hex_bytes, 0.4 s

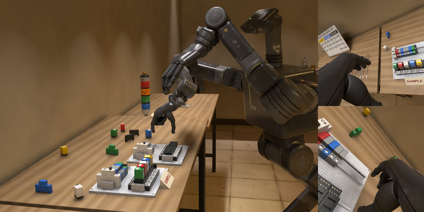R 7 420 1506, 0 99 14, -99 -2 17, 50, tips 15 2 124, 15 90 126, 7 44 73, -10 41 61, -21 39 57. L 72 164 1060, 0 100 0, 97 0 24, 96, tips 15 12 123, 21 -106 124, 4 -106 125, -13 -107 122, -28 -104 102. Base. Camera 502, -1 20 98, 100 3 0

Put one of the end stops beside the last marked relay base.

405BC48AD80D8E36CF7E680C80C8008008008008008008008018018217F87FF80E8107FF7FE800800800000800800800800800800800800800800800800800800800800800800
